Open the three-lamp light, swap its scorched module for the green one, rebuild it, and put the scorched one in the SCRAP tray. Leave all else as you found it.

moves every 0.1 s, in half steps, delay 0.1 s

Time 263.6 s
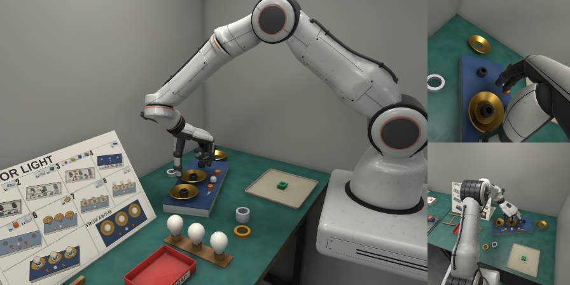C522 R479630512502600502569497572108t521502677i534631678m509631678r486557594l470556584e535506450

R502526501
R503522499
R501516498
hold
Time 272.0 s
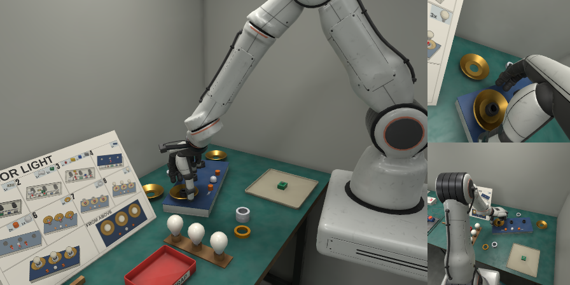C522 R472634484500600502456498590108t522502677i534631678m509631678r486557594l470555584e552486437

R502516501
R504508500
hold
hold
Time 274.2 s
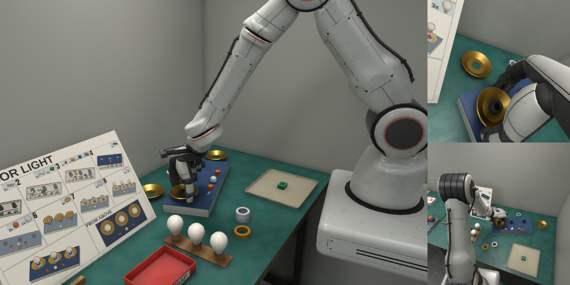C522 R472636484500600502456498590089t522511677i534621678m509622678r486558584l470558576e549488437

R503468499m500497500r499502499
R508460497500504500500
R531456487500514500500
R559458472500526500500
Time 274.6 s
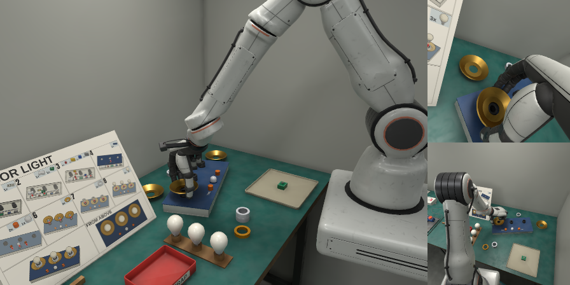C522 R473630484499600502457498590089t522511677i534621678m509622678r486559583l469558575e554485436

R583474461500538500500
R595492453500548500500
R600502451499552497500
R602504453499554497500
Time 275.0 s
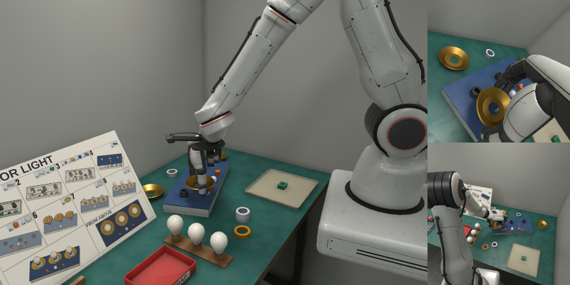C522 R489624476498600503483497599089t522511677i534621678m509622678r486559583l469558575e563479429

R602504453497556497500
R602502453497556497500
R597502454497552497500
R592502456499546497500
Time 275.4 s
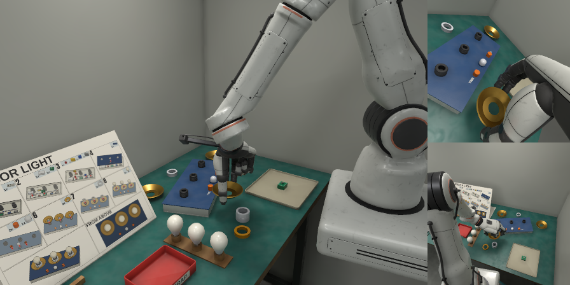C522 R510625466499600503525497597089t522511677i534621678m509622678r486559583l469558575e567477425

R580502464497536497500
R569502470497528497500
R550500478497520497500
R537500485499512497500
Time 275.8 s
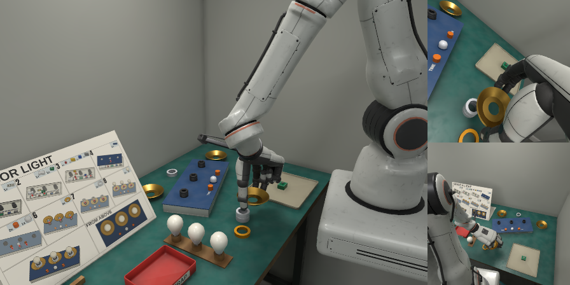C522 R528625457500600503551497586089t522511677i534621678m509622678r486559583l469558575e572475422

R518500492498506499500
hold
hold
hold
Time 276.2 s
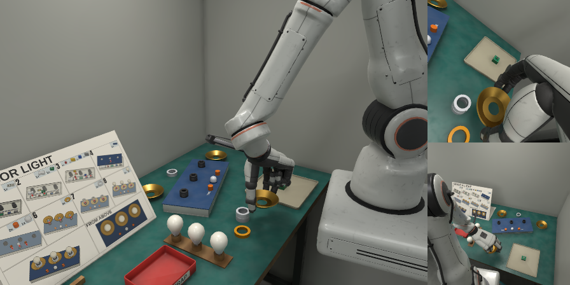C522 R532625455501600502556498583089t522511677i534621678m509622678r486559583l469558575e573475422

hold
hold
R490504509
R477508519
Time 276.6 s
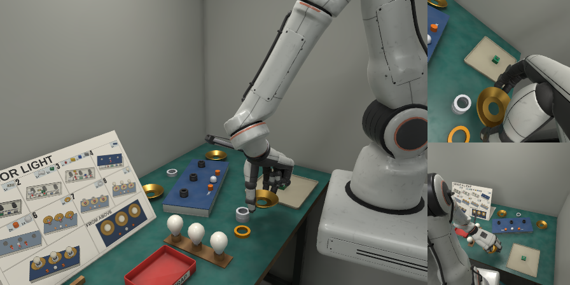C522 R532625455501600502556498583089t522511677i534621678m509622678r486559583l469558575e573475422

R466512525
R463514526498500499500
R466516525
R469516522
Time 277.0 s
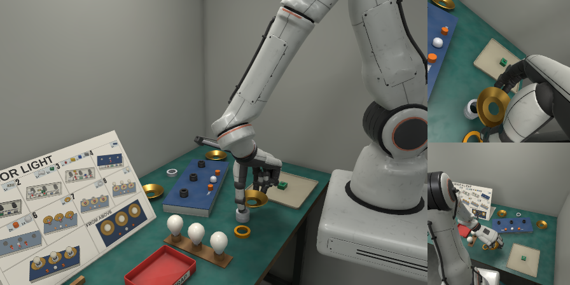C522 R525628460502600501556498583089t522511677i534621678m509622678r486559583l469558575e566477424

R476520516
R485524511
R493524506
R499524502
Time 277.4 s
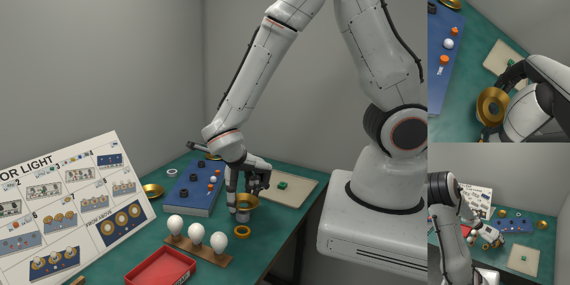C522 R520634463502600501556498583089t522511677i534621678m509622678r486559583l469558575e558481426

R502520501
R502516501
R502508501
hold
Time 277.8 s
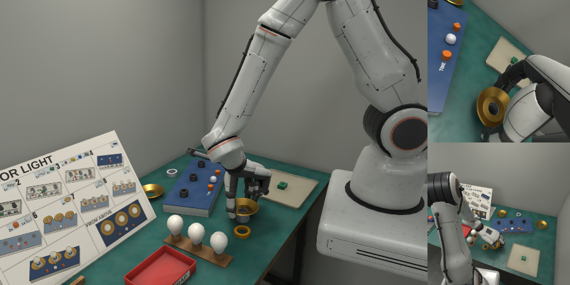C522 R520638464502600501556498583088t522512677i534621678m509622678r486559583l469558575e554484427

hold
Rt501504500i499498500m500498500
Rt500501500i500499500m500499500
Rt500499500i500501500m500501500
Rt500499500i500502500
Rt500498500i500502500m500502500
Rt500497500i500503500m500503500
Rt500494500i500506500m500506500r500499502l500499501
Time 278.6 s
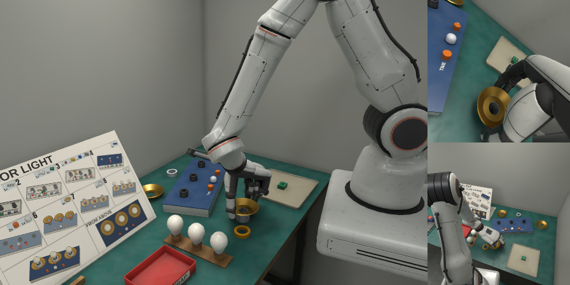C522 R519638463502600501556498583092t522510677i534623678m509624678r486559583l469558575e554484427

Rt500492500i500508500m500507500r500498506l500500503
Rr500499506l500500504
Rr500499506l500500504
R502496501r500499504
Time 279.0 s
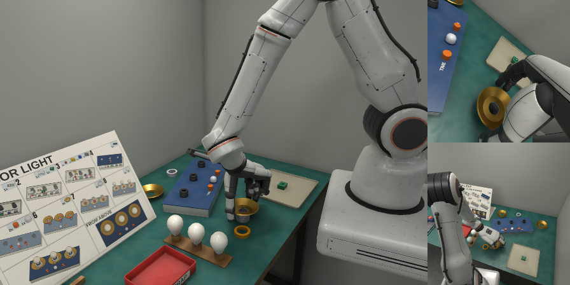C522 R519638463502600501556498583107t522502677i534631678m509631678r486558589l469558579e554484427

R502480501r500500503l500500502
R502466501r500500503l501500502
R503472499
Rl501499501
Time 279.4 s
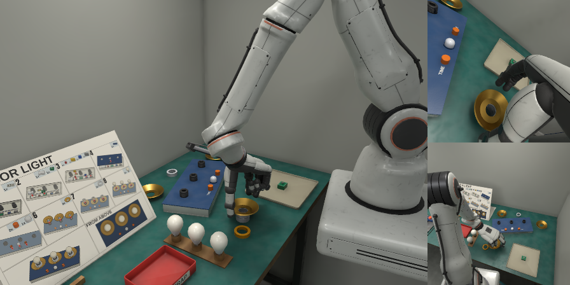C522 R519633464501600501556498583108t522501677i534631678m509631678r486557593l469558582e557482426

Rl500499501
hold
Rl500499501
R502498501t500495500i499508498m500503499r500500501
Rt499478496i499526490m499517495r499503517l501498505
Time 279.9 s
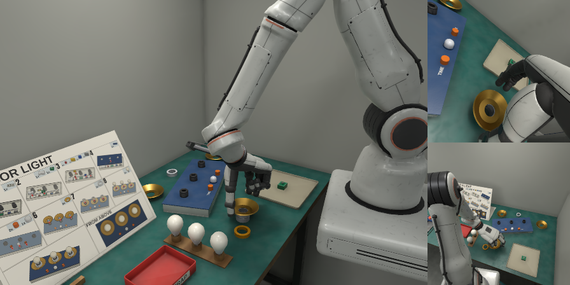C522 R520633463502600501556498583108t522501677i534631678m509631678r486557594l469556583e558481426

Rt497461487i497541480m498532487r496532553l499507540
Rt500457477i496536478m497540479r492587560l493552564
Rt499470479i497527480m498533479r495621526l483609536
Rt500484485i499514488r501592494l486609493
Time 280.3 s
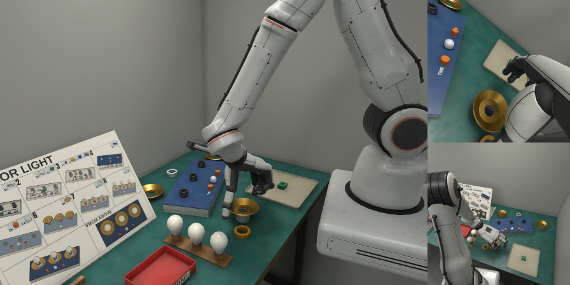C522 R520633463502600501556498583136t520463665i531670659m507663665r482592650l466565629e558481426

Rt501491491m499511492l494565470
Rt501497496r502511493l502519483
R502498501t501502500i500498503m500498503r500500501l506500500
R502484501500496500500t500509505i500492509m500490510r500493508l507492509
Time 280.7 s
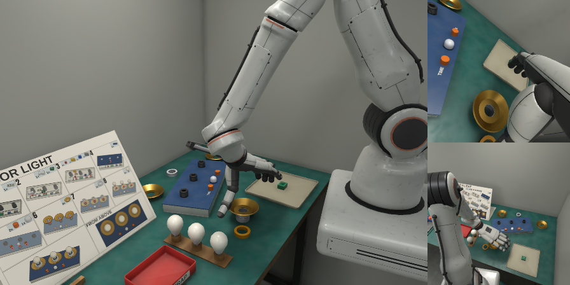C522 R520633463502600501556498583136t521447650i530684648m506685649r482684644l453675622e558481426

R502466501500492500500t500510510i500487512m500487512r500489512l504491510
R502442501500486500500t500513511i500486512m500487511r500489511l502490510
R502426501500482500500t500511508i500487511m500488510r500488511l501495505
R502410501500476500500t500511507i500491508m500495504r500495504l500496504
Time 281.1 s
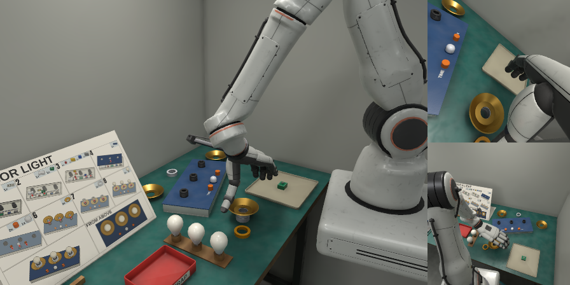C522 R519626463502600501551498586136t521458659i530672660m506672662r482674656l460665633e566478425

R500400500500470500500i500496504m500495504r500495504
R503394499500466500500t500504503i500498502m500498502r500496503
R502396501500462500500t500496499i500498501m500499501
R498398506500460500500t500490494i500499500m500499500r500499501
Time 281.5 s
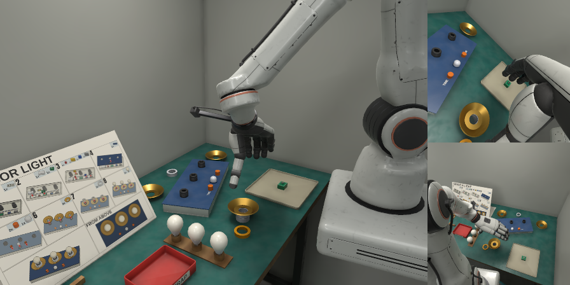C522 R519604463501600502530498595136t521470667i530664668m506664669r482666663l460660636e590471423

R490398513500460500500t500498498r500499500
R475408529501458498500t500503501
R459422546501458498500t500504502
R444440563500456500500t500504502r500501500
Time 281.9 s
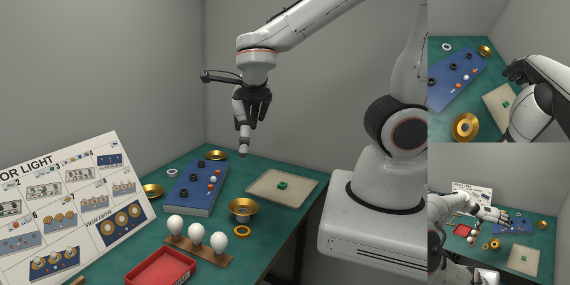C522 R517583466500600502499498600136t521466665i530663668m506663669r482663664l460660636e613471420

R437460574501456503500t500503501i500498501
R433480578501456503500t500501500i500500501
R430492579501454503500t500501500
R433506578503456503500t500500501i500501500
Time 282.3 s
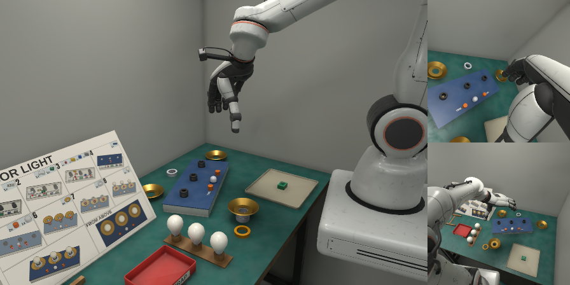C522 R504573481501600501465499594136t521470666i530662668m506663669r482664664l460660636e610471418

R435520579502456505500
R444536568502460505500
R453546556502464505500
R465554542502468505500
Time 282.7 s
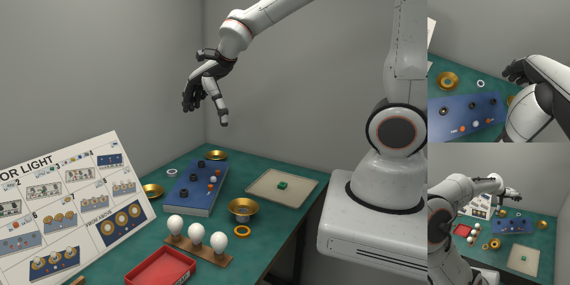C522 R489577498501600501435500576136t521470667i530663668m506663669r482664664l460660636e595471425

R479558530502474505500
R489556517502478505500
R494554508500480504500
R498554504500482504500
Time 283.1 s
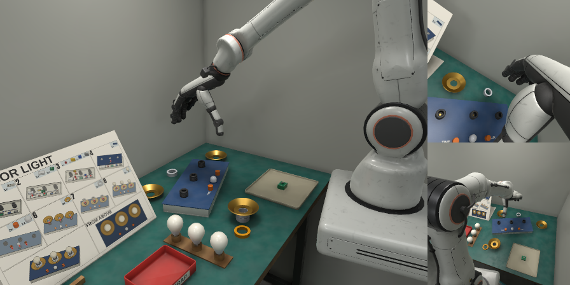C522 R483589505499600502420498560136t521470667i530663668m506663669r482664664l460660636e585473434

R502550501501484503500
R501546498499486502500
R501544498499486502500
R501546498499486502500
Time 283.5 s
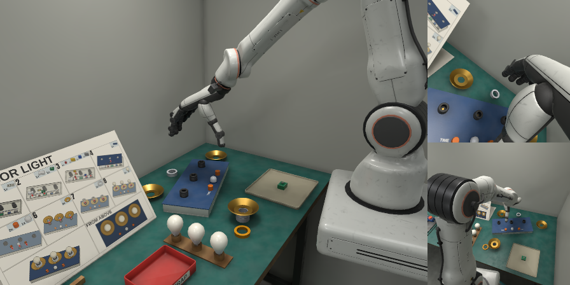C522 R483600505498600502413498549136t521470667i530663668m506663669r482664664l460660636e580475439

R501548498499484502500
R501552498499482502500
R502558501501482503500
R502564501501482503500
